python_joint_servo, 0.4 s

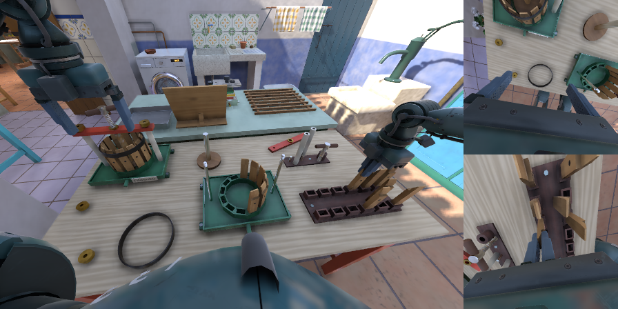R joints 108 57 -121 84 -79 76 -82, 500 -387 119, -1 0 -100, -97 -26 1, 6. L joints 146 67 -124 110 -64 103 -125, 369 338 319, -2 1 -100, 26 -96 -1, 110. Torso joints 336. Base. Head 7 43. Camera 111 10 510, 73 9 -68, 12 -99 0
right.servo_j([1.880, 1.003, -2.104, 1.470, -1.373, 1.332, -1.436])
right.gripper.move(0.006)
left.servo_j([2.554, 1.166, -2.158, 1.921, -1.123, 1.790, -2.184])
left.gripper.move(0.110)
torso.move(0.336)
base.move(0.000, 0.000, 0.000)
head.move(0.123, 0.750)

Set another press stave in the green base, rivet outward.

right.servo_j([1.934, 1.010, -2.080, 1.492, -1.362, 1.400, -1.420])
right.gripper.move(0.000)
